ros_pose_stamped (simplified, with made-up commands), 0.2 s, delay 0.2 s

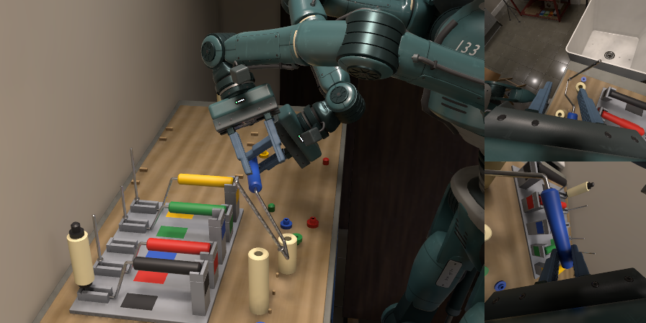R 490 11 213, 83 -1 -56, 56 -3 83, 23. L 483 140 285, -27 62 -74, 94 0 -34, 48. Base. Camera 589 1097 807, -6 -88 -48, -100 8 -2
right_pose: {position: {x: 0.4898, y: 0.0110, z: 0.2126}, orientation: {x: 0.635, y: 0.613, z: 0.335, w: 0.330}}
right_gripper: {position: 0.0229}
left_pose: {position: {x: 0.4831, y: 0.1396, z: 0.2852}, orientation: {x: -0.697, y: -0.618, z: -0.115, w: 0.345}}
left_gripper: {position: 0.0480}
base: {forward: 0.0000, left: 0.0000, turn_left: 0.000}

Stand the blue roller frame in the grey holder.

right_pose: {position: {x: 0.4723, y: 0.0830, z: 0.2162}, orientation: {x: 0.596, y: 0.603, z: 0.380, w: 0.371}}
right_gripper: {position: 0.0000}
left_pose: {position: {x: 0.4832, y: 0.1391, z: 0.2850}, orientation: {x: -0.697, y: -0.618, z: -0.115, w: 0.345}}
